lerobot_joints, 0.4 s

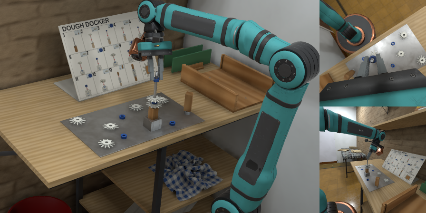R joints -11 -14 108 13 106 32, 417 117 1028, -39 14 -91, 34 94 0, 20. Camera -871 1191 1820, 67 -57 -48, -61 -79 8
{"j1.pos": -11.0, "j2.pos": -14.1, "j3.pos": 108.3, "j4.pos": 12.7, "j5.pos": 106.5, "j6.pos": 32.3, "grip.pos": 19}

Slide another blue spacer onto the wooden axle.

{"j1.pos": -11.0, "j2.pos": -13.9, "j3.pos": 114.3, "j4.pos": 12.4, "j5.pos": 100.3, "j6.pos": 31.0, "grip.pos": 0}
